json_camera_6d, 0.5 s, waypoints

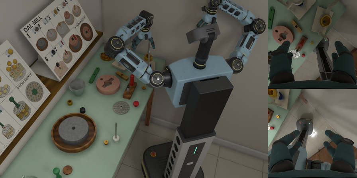R 443 -357 1669, -5 68 73, 93 -23 28, 65, tips 19 -41 131, 19 41 131, -19 40 131, -19 -41 131. L 60 -274 1735, -5 65 76, 97 -14 19, 112, tips 19 66 131, 19 -66 131, -19 -66 131, -19 66 131. Base. Camera 1386, 4 -68 -73
{"right": {"position": [0.443, -0.357, 1.669], "rotation": [-0.357, -0.700, 0.619, 0.933, -0.230, 0.277], "gripper": 0.065, "thumb": [0.019, -0.041, 0.131], "index": [0.019, 0.041, 0.131], "middle": [-0.019, 0.040, 0.131], "ring": [-0.019, -0.041, 0.131]}, "left": {"position": [0.060, -0.274, 1.735], "rotation": [-0.229, -0.745, 0.626, 0.972, -0.144, 0.185], "gripper": 0.112, "thumb": [0.019, 0.066, 0.131], "index": [0.019, -0.066, 0.131], "middle": [-0.019, -0.066, 0.131], "ring": [-0.019, 0.066, 0.131]}, "base": [0.000, 0.000, 0.000]}

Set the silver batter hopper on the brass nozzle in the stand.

{"right": {"position": [0.442, -0.357, 1.668], "rotation": [-0.357, -0.700, 0.619, 0.933, -0.232, 0.275], "gripper": 0.065, "thumb": [0.019, -0.041, 0.131], "index": [0.019, 0.041, 0.131], "middle": [-0.019, 0.040, 0.131], "ring": [-0.019, -0.040, 0.131]}, "left": {"position": [-0.078, -0.109, 1.709], "rotation": [-0.046, -0.764, 0.643, 0.998, -0.005, 0.066], "gripper": 0.111, "thumb": [0.019, 0.066, 0.131], "index": [0.019, -0.066, 0.131], "middle": [-0.019, -0.066, 0.131], "ring": [-0.019, 0.066, 0.131]}, "base": [0.000, 0.000, 0.000]}
